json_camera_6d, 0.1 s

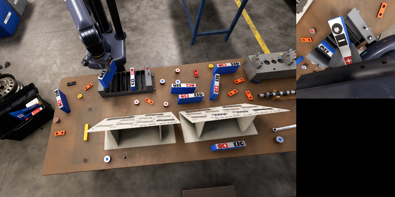R -236 -166 850, 6 45 89, -94 -27 20, 26. Base. Camera 1756, -7 -44 -90
{"arm": {"position": [-0.236, -0.166, 0.850], "rotation": [-0.331, 0.853, -0.403, -0.941, -0.269, 0.203], "gripper": 0.026}, "base": [0.000, 0.000, 0.000]}

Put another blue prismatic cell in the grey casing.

{"arm": {"position": [-0.241, -0.177, 0.853], "rotation": [-0.189, 0.884, -0.427, -0.980, -0.142, 0.139], "gripper": 0.000}, "base": [0.000, 0.000, 0.000]}
